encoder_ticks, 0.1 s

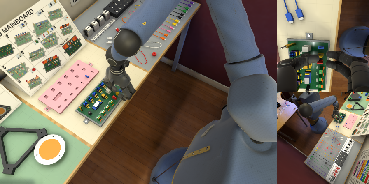R joints 133 24 -113 125 -63 28 9, 574 -22 779, 1 1 -100, -100 -3 -1, 18, tips 0 -22 159, 15 19 160, -15 19 160. Torso joints 320. Base. Camera 235 357 1618, 27 -44 -85, -83 -56 3
3559,2317,763,3473,1326,2369,2152,18,0,-22,159,15,19,160,-15,19,160,320,0,0,2048

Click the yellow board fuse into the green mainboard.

3558,2316,764,3476,1327,2369,2154,14,0,-18,159,15,18,160,-15,20,160,320,0,0,2048
